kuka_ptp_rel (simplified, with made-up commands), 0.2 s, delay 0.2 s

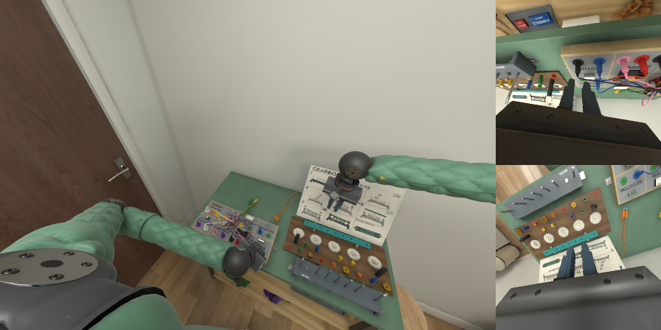R joints 95 45 -107 122 -95 76 -89, 630 -133 297, 1 0 -100, 23 97 0, 14. L joints 35 51 -89 138 -3 -76 68, 459 102 95, 61 -20 -77, 40 91 8, 16. Torso joints 897. Camera 142 32 827, 73 28 -63, 36 -93 0

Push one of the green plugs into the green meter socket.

R: PTP_REL {A1 0.03, A2 0.03, A3 0.00, A4 0.11, A5 -0.03, A6 0.02, A7 0.09}
L: PTP_REL {A1 6.62, A2 0.53, A3 -1.45, A4 -0.79, A5 7.18, A6 -1.52, A7 -14.29}
